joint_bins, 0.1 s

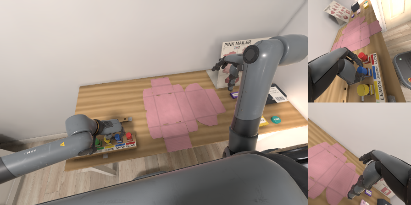R joints 6 16 23 138 25 -111 -2, 436 -381 320, 0 0 -100, 100 0 0, 96, tips 17 -13 122, 29 106 123, 6 107 125, -18 107 121. L joints 28 72 -73 132 42 -39 8, 369 119 87, -4 9 -100, -39 92 9, 9, tips 16 -28 123, 25 -64 125, 6 -45 63, -14 -43 56. Torso joints 769. Base. Camera 119 -15 711, 54 -12 -83, -21 -98 0

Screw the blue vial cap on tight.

128 128 128 128 128 128 128 255 128 128 128 128 128 128 128 128 128 128 128 128 142 128 121 126 153 129 97 0 128 132 130 129 124 130 128 128 128 128 128 128 128 128 128 128
